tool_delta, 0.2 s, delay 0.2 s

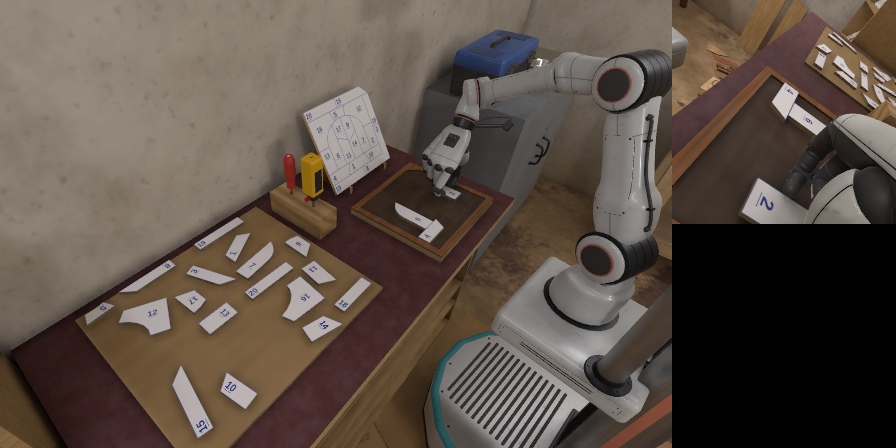R 340 720 940, 3 100 0, -65 2 -76, 20, tips 24 37 155, 24 93 157, 9 64 89, -14 61 80, -31 59 72. Base. Camera 744, 1 67 74, 100 -1 0

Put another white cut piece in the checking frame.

R500500501500500500502t500498500i500501500m500499501r500500500l501500501
